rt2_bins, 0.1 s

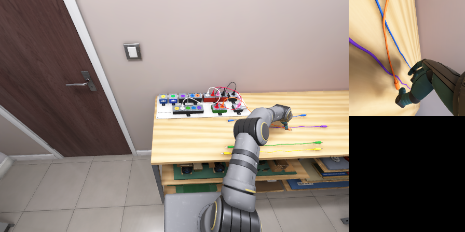R 500 -498 30, -29 -56 -78, 89 -47 0, 24, tips 13 14 90, 13 65 91, 5 36 63. Base. Camera 20 155 645, 68 -3 -73, -4 -100 0

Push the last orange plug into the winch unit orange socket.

0 127 125 124 130 126 126 197 128 128 128 128 128 128 128 128 128 128 128 128
